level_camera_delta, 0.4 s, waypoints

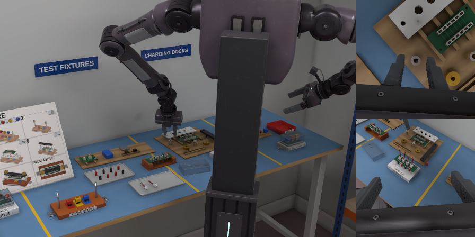R 450 642 1752, -76 52 39, 32 -22 92, 110. L -15 858 1921, 7 93 37, 98 0 -18, 34. Base. Camera 922, 1 38 93, 100 -2 0

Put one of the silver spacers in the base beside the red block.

R500500500 L501539499500500500500 B500500500
